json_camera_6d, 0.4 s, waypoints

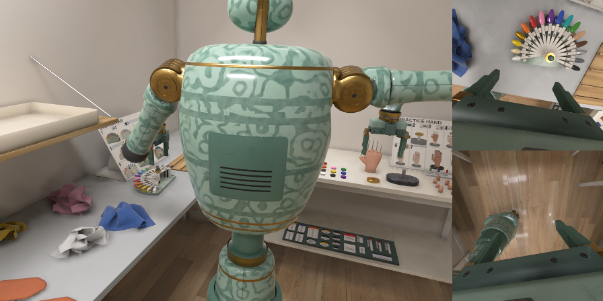R 559 8 1136, -3 95 32, 98 8 -16, 110. L -295 31 1396, -3 94 34, 33 -31 89, 110. Base. Camera 654, 2 -95 -32
{"right": {"position": [0.559, 0.008, 1.136], "rotation": [0.174, -0.314, 0.933, 0.984, 0.080, -0.156], "gripper": 0.110}, "left": {"position": [-0.295, 0.031, 1.396], "rotation": [-0.942, -0.143, 0.304, 0.334, -0.312, 0.889], "gripper": 0.110}, "base": [0.000, 0.000, 0.000]}

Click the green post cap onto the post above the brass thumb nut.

{"right": {"position": [0.559, 0.008, 1.137], "rotation": [0.174, -0.315, 0.933, 0.984, 0.080, -0.156], "gripper": 0.110}, "left": {"position": [-0.289, 0.038, 1.378], "rotation": [-0.942, -0.135, 0.306, 0.333, -0.303, 0.893], "gripper": 0.110}, "base": [0.000, 0.000, 0.000]}
